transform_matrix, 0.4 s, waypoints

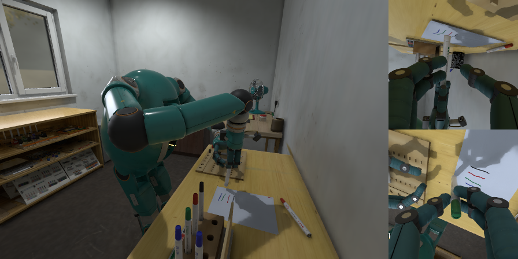R 445 -190 141, -9 29 -95, 29 -91 -30, 4, tips 0 -11 145, 12 9 147, -12 11 147. L 422 -93 87, 35 -84 -42, 91 40 -5, 19, tips 0 19 145, 12 -17 146, -12 -17 146. Base. Camera 501 -767 428, -30 91 -28, 95 32 1
right matrix: 0.954 0.289 -0.085 0.445 0.301 -0.910 0.286 -0.190 0.005 -0.298 -0.955 0.141; gripper: 0.004; thumb: 0.000 -0.011 0.145; index: 0.012 0.009 0.147; middle: -0.012 0.011 0.147
left matrix: -0.208 0.914 0.347 0.422 0.365 0.402 -0.840 -0.093 -0.908 -0.048 -0.417 0.087; gripper: 0.019; thumb: 0.000 0.019 0.145; index: 0.012 -0.017 0.146; middle: -0.012 -0.017 0.146
base: 0.000 0.000 0.000

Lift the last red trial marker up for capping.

right matrix: 0.995 0.101 -0.003 0.434 0.101 -0.995 -0.004 -0.323 -0.003 0.004 -1.000 0.195; gripper: 0.000; thumb: 0.000 -0.006 0.143; index: 0.012 0.005 0.145; middle: -0.012 0.006 0.145
left matrix: -0.552 0.727 0.410 0.413 0.419 0.666 -0.618 -0.023 -0.722 -0.169 -0.671 0.102; gripper: 0.020; index: 0.012 -0.018 0.146; middle: -0.012 -0.018 0.146
